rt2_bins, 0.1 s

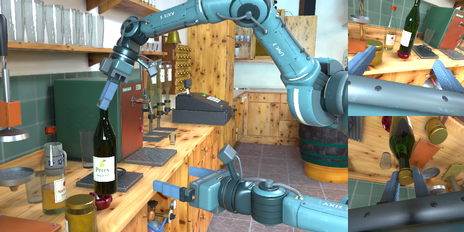R 510 -542 293, 41 -13 -90, 28 96 -1, 25. L 466 -278 156, 23 -97 -1, -97 -23 0, 110. Camera 898 276 409, -60 -79 -16, -80 60 1

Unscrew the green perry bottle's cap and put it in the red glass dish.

0 126 146 128 128 128 136 255 128 128 128 128 128 128 0
